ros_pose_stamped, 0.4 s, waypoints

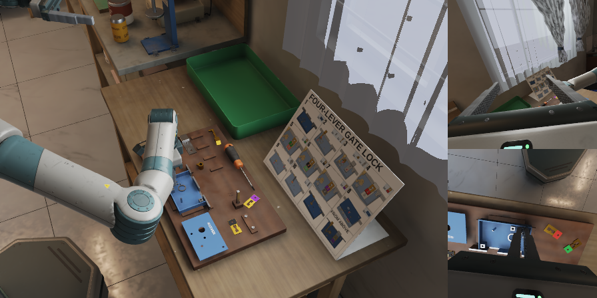R 492 -411 45, 0 0 -100, 38 93 0, 8. L 557 -101 512, 56 -83 -7, -83 -55 -12, 128. Base. Camera -51 -1135 1125, 51 47 -72, 67 -74 0
right_pose: {position: {x: 0.4922, y: -0.4110, z: 0.0450}, orientation: {x: -0.193, y: -0.981, z: -0.001, w: 0.001}}
right_gripper: {position: 0.0077}
left_pose: {position: {x: 0.5566, y: -0.1011, z: 0.5123}, orientation: {x: 0.626, y: -0.382, z: 0.619, w: 0.283}}
left_gripper: {position: 0.1280}
base: {forward: 0.0000, left: 0.0000, turn_left: 0.000}

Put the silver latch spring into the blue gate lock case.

right_pose: {position: {x: 0.4897, y: -0.4102, z: 0.0418}, orientation: {x: -0.193, y: -0.981, z: -0.001, w: 0.000}}
right_gripper: {position: 0.0005}
left_pose: {position: {x: 0.5567, y: -0.1012, z: 0.5122}, orientation: {x: 0.626, y: -0.382, z: 0.618, w: 0.283}}
base: {forward: -0.0001, left: 0.0001, turn_left: 0.000}
